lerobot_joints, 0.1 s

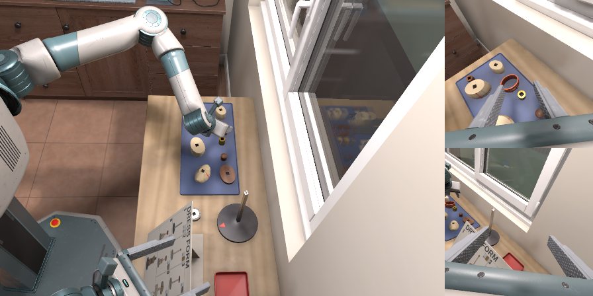R joints 42 39 -12 131 -120 81 4, 629 -191 401, 71 55 -43, 67 -72 18, 128. L joints 95 42 -119 101 -126 90 131, 672 421 154, 29 60 -74, 90 -44 0, 63. Torso joints 723. Base. Camera 666 -423 1189, 2 58 -81, 99 9 8
{"right_j1.pos": 41.5, "right_j2.pos": 38.6, "right_j3.pos": -11.9, "right_j4.pos": 131.5, "right_j5.pos": -120.2, "right_j6.pos": 81.5, "right_j7.pos": 3.7, "right_grip.pos": 100, "left_j1.pos": 95.3, "left_j2.pos": 42.3, "left_j3.pos": -118.9, "left_j4.pos": 101.5, "left_j5.pos": -125.6, "left_j6.pos": 90.2, "left_j7.pos": 130.7, "left_grip.pos": 49, "t1.pos": 723.3, "forward.pos": 0.0, "left.pos": 0.0, "turn_left.pos": 0.0}

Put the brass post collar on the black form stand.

{"right_j1.pos": 42.0, "right_j2.pos": 38.6, "right_j3.pos": -11.9, "right_j4.pos": 131.4, "right_j5.pos": -120.0, "right_j6.pos": 81.8, "right_j7.pos": 3.9, "right_grip.pos": 100, "left_j1.pos": 91.3, "left_j2.pos": 41.2, "left_j3.pos": -120.7, "left_j4.pos": 97.1, "left_j5.pos": -128.4, "left_j6.pos": 86.0, "left_j7.pos": 131.4, "left_grip.pos": 31, "t1.pos": 720.2, "forward.pos": -0.1, "left.pos": 0.1, "turn_left.pos": 0.0}
